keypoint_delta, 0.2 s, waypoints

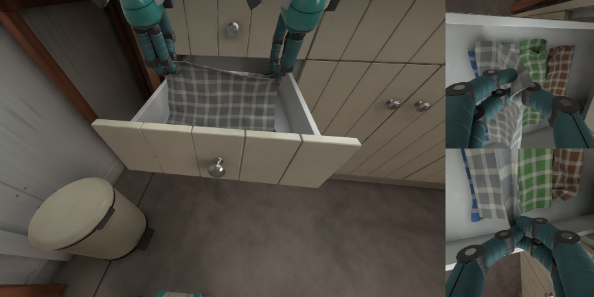R 116 124 325, 4 94 32, 9 -33 94, 0, tips 0 -4 146, 12 4 148, -12 1 145. L -110 122 346, 4 94 33, 12 -33 94, 0, tips 0 -1 144, 12 -11 145, -12 -4 146. Base. Head 7 49. Camera 896, 0 75 66, 100 0 0

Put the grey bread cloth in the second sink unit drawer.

R502511511499499506499498506t500533475i500469481m500477485 L500511510503496510503501502t500471478i500520490m500524485 B500500500
